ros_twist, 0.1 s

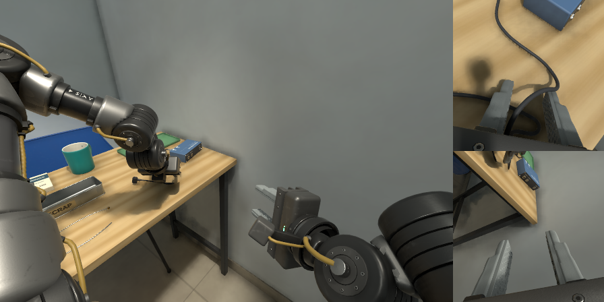R 415 188 906, 49 82 -28, 35 11 93, 40. L 468 557 795, 54 42 -73, 62 -79 0, 34. Camera 123 55 1185, 71 53 -47, 60 -80 0

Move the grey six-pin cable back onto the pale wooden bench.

right_twist: {linear: {x: 0.000, y: 0.000, z: 0.000}, angular: {x: 0.00, y: 0.00, z: 0.00}}
right_gripper: {position: 0.040}
left_twist: {linear: {x: 0.000, y: 0.000, z: 0.000}, angular: {x: 0.00, y: 0.00, z: 0.00}}
left_gripper: {position: 0.034}
